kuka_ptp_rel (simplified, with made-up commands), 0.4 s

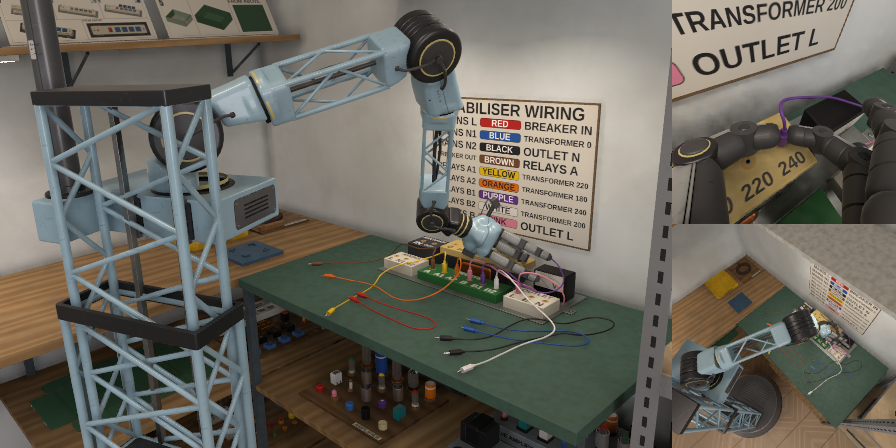R joints 51 70 26 102 28 -60 58, 722 -510 934, 48 -73 -49, -82 -57 3, 5, tips 0 -16 157, 30 95 176, 0 12 160, -30 97 176. Torso joints 706. Camera -857 -792 1505, 85 45 -29, 45 -89 -5

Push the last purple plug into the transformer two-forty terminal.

PTP_REL {A1 -0.03, A2 -0.09, A3 0.04, A4 0.07, A5 0.09, A6 -0.03, A7 -0.03}
GRIP(0.0)
